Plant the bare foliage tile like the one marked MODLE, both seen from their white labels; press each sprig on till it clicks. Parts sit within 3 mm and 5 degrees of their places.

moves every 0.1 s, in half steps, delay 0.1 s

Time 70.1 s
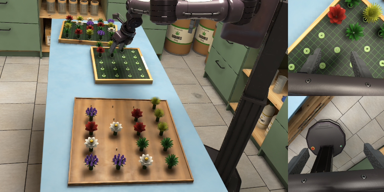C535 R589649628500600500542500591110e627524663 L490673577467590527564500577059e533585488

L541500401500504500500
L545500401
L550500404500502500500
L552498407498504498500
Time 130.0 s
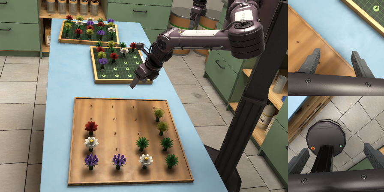C535 R589649627500600500542500591110e627524663 L521674509468590528567500574063e596579442

L566500423500502498500e597476500
L566506421500504498500e592476507
L564510422
L559512430500502500500
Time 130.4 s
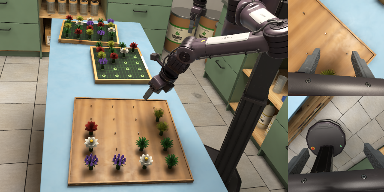C535 R589650628500600500542500591110e627525663 L536675491470591529569500572063e618573443

L551516439
L539514453498502500500
L527510470500504500500
L514504484
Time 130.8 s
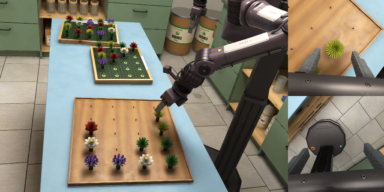C535 R589649627500600500542500591110e627525663 L546678479470591530570500571063e625569445

L507500495
hold
hold
hold
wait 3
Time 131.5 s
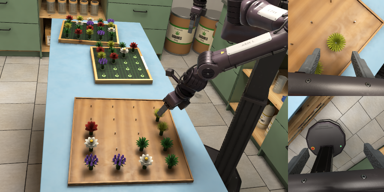C535 R589649627500600500542500591110e627525663 L547678477471591530571499571063e625568446

L493510509e487516494
L485524520e473526488
L480536523
L481544521
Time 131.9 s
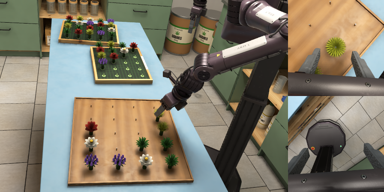C535 R589649628500600500542500591110e627524663 L543684481471591530571499571063e620573444

L486538516
L495524507
L502508502
L504500503
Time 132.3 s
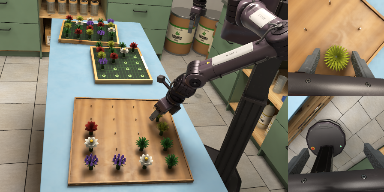C535 R589649627500600500542500591110e627524663 L541690483471591530571499571063e614576442

hold
L502498500498500500470
L502498500
hold
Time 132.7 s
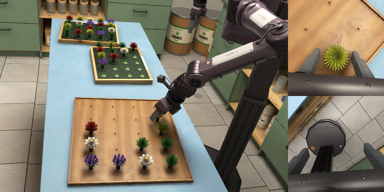C535 R589649628500600500542500591110e627524663 L541690483471591530571500571063e614576442

hold
hold
hold
hold
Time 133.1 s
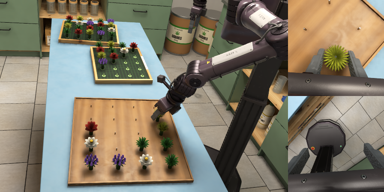C535 R589649627500600500542500591110e627524663 L541690483471591530571500571046e614576442

hold
L502482500
L502462502
L501438504e533482507
L496420514e539484508
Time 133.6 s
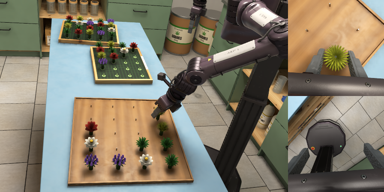C535 R589649627500600500542500591110e627525663 L541684483471591530571500571046e618573443

L486428542
L471446571502498500500
L459472587
L456490597500498500500
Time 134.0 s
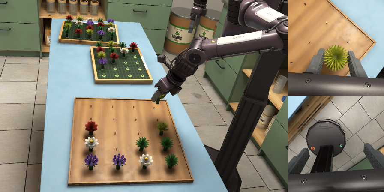C535 R589649628500600500542500591110e627525663 L536670494470591530570500571046e613574442

L457498599
L463498600500498502500
L467498600500496502500
L469496603
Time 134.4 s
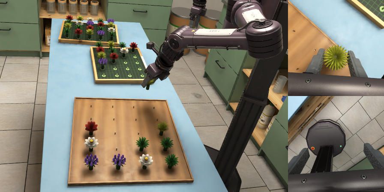C535 R589649627500600500542500591110e627524663 L526670516470591529569500573046e588579443

L471498603500498500500
L473498603500498500500
L477498604
L481498604500498502500
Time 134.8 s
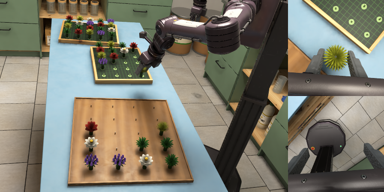C535 R589649628500600500542500591110e627524663 L519670539469591528568500574046e561583454

L487498605500496502500e396506588
L491498606e407504598
L491498606500498500500e418504601
L496498607e432506607
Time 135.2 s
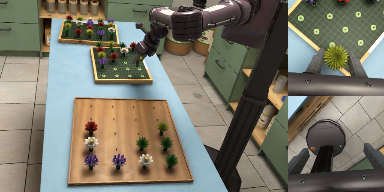C535 R589649628500600500542500591110e627524663 L515670562468591527566500575046e540585475

L498498607502498500500e446506609
L501498605502496502500
L503498606
L505498604500498500500
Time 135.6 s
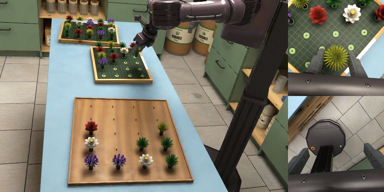C535 R589649628500600500542500591110e627524663 L514671586467591527564500577046e530586499

L505498592500498500500
L505498576500498500500e495502586
L504498553
L503496533500498500500
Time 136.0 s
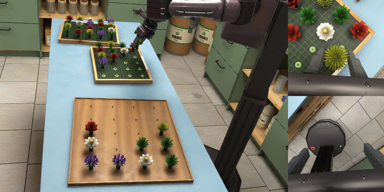C535 R589650628500600500542500591110e627524663 L515671606467591526563500578046e528587517

L504498513
hold
L500500498
hold
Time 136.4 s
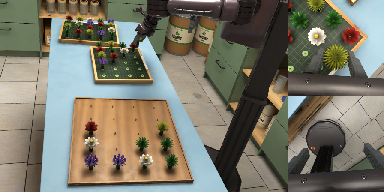C535 R589649628500600500542500591110e627524663 L515671609467591526562500578046e528588520

L502502500
L498526502
L495550503
L498552502
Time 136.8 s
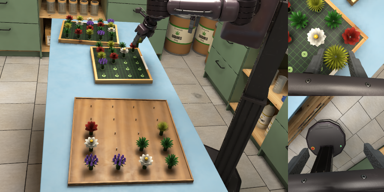C535 R589649628500600500542500591110e627524663 L515675609467591526562500578046e529591521

L500544498
L500536498e503514507
L502528498e503512507
L502526498e503512507
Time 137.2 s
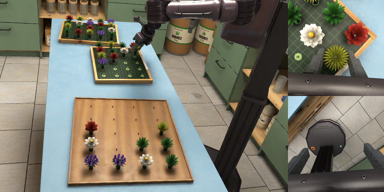C535 R589649628500600500542500591110e627524663 L514684610467591526562500578046e529594522

L503538496500500500500e505518509
L500532500
L502536500
L502538500
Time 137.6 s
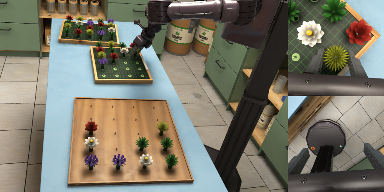C535 R590649627500600500542500591110e627524663 L514687609466590527562500578046e530596522

L502534500
L502516500
L502496500
L502492500
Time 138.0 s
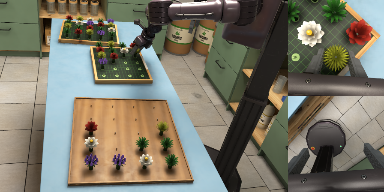C535 R589650628500600500542500591110e627525663 L514687609466590526562501578046e530596522

hold
hold
hold
L502490502500500500513
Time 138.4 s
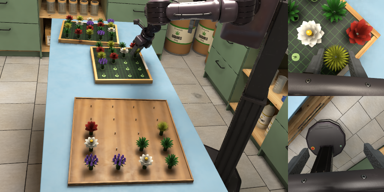C535 R589649628500600500542500591110e627524663 L514687609467591526562500578046e530596522

hold
hold
hold
hold
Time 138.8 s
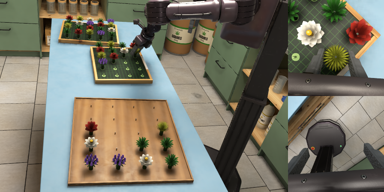C535 R589649628500600500542500591110e627524663 L514686610467591526562500578052e530595522

L503500496500500500500
L500498498
L501484496
L503468496
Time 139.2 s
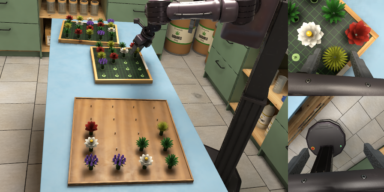C535 R589649628500600500542500591110e627524663 L514685610467591526562500578059e529595521

L503450482e494474483
L502442462e493462465
L500458429
L500482401500502500504
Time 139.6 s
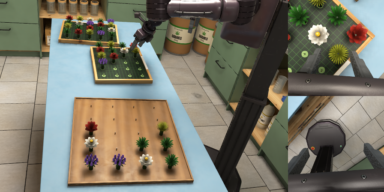C535 R589649628500600500542500591110e627524663 L514674604467590526562500578059e528588512

L498496389
L498500389
L500500391500502500500e536490394
L500500391e546486396
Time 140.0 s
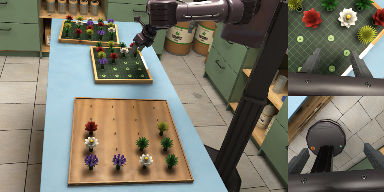C535 R589649627500600500542500591110e627524663 L514673580467590527563500578063e534587487

L500500393498502500500e553490399
L502500391e565492402
L502500391500502500500e576490406
L500500391
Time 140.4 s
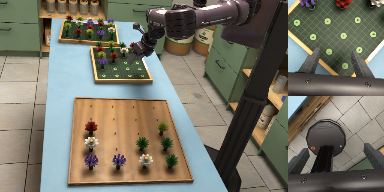C535 R589649628500600500542500591110e627524663 L513673555467591527564500577063e550584464

L500498393500502500500
L500498393
L500500393500502500500
L502500393
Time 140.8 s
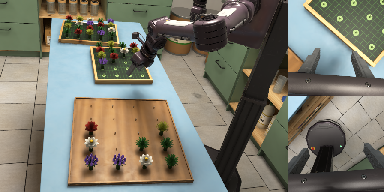C535 R589649627500600500542500591110e627524663 L513673531468590528565500576063e571582448

L502498393500502500500
L500498393e576492475
L500500391498502500500e567496482
L502500391e560496489
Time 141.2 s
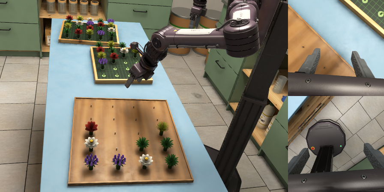C535 R589649627500600500542500591110e627525663 L512674506468590528567500575063e589580443

L500498393500502500500
L502498393
L502498393
L499500395500502500500e521496497
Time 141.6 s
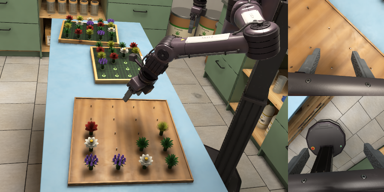C535 R589649627500600500542500591110e627525663 L512674482469591529568500574063e599577441

L500498393
L500498393
L502498393
L501498395498502500500
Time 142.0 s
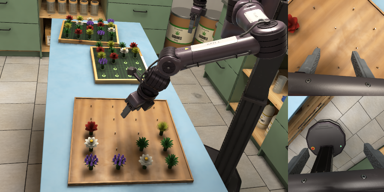C535 R589649627500600500542500591110e627525663 L511674457469590529569500573063e600576441

L499498395
L500500393500502500500
L502504393
L501510395
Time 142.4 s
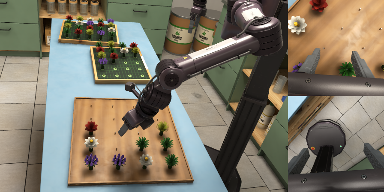C535 R589649627500600500542500591110e627525663 L511674433470591530570500572063e593575442

L500516407
L501516421498502500500
L502512444
L501506464498502502500
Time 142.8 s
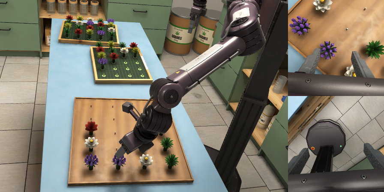C535 R589649627500600500542500591110e627525663 L511678413471591530571499571063e581579445

L502500484
L505498497
hold
hold
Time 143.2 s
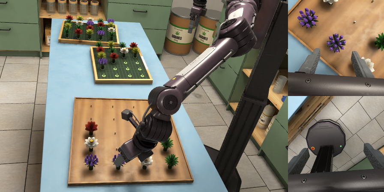C535 R589649628500600500542500591110e627525663 L511678410470591530571500570063e579580445

L493510509
L485524518
L480536523
L482542524
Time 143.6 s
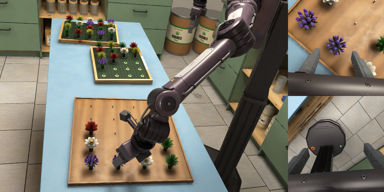C535 R589649627500600500542500591110e627525663 L508683412470591530571500570063e577582446

L487536516
L497522508
L503508505
hold
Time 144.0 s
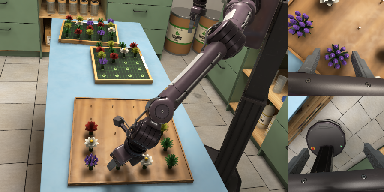C535 R589649627500600500542500591110e627525663 L506690415471591530571500570063e573584447

hold
L502494502500500500470
hold
hold
